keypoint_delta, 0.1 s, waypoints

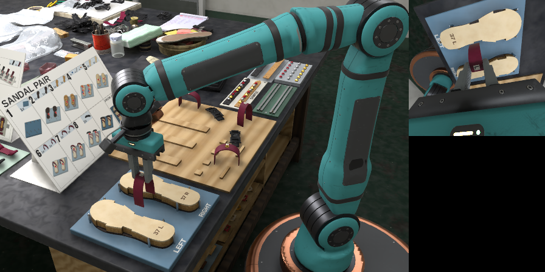R -157 644 803, 0 100 1, -90 0 44, 25. Camera 805, -1 55 83, 100 1 0

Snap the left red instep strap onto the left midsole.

R474519470477499510523499487
